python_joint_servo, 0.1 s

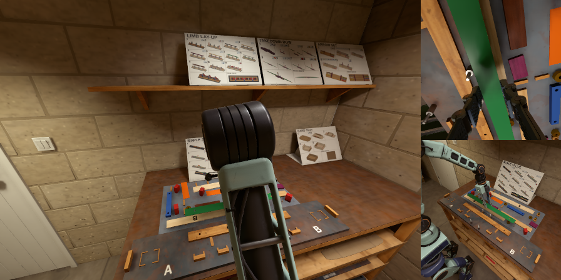R joints -17 22 -27 108 -4 50 84, 483 -108 111, 0 -24 -97, 100 1 0, 37. Torso joints 373. Base. Camera 11 114 646, 90 -21 -39, -23 -97 0
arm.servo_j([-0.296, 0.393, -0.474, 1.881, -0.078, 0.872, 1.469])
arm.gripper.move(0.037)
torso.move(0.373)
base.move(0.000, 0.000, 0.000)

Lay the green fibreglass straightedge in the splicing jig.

arm.servo_j([-0.322, 0.287, -0.505, 2.029, -0.134, 0.833, 1.491])
arm.gripper.move(0.026)
